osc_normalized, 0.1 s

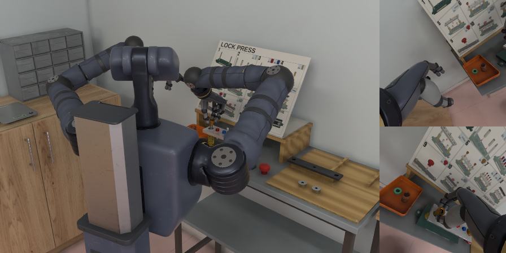R 528 26 931, 0 0 -100, 95 -30 0, 16, tips 17 30 124, 24 62 125, 6 61 125, -10 43 56, -22 42 51. L 573 274 1001, 0 0 -100, -96 29 0, 73, tips 15 -3 124, 24 -91 126, 6 -91 125, -10 -40 66, -22 -39 59. Base. Camera -777 -562 1561, 81 42 -42, 46 -89 -1

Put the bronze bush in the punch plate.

[-0.005, -0.001, -0.017, 0.000, 0.000, 0.000, 0.98, 0.000, 0.000, 0.000, 0.000, 0.000, 0.000, 0.000, 0.000, 0.000, 0.000, 0.000, 0.000, 0.000, 0.000, 0.000, 0.000, 0.000, 0.000, 0.000, 0.000, 0.000, -0.53, 0.000, 0.000, 0.000, 0.000, 0.000, 0.000, 0.000, 0.000, 0.000, 0.000, 0.000, 0.000, 0.000, 0.000, 0.000, 0.000, 0.000, 0.000]
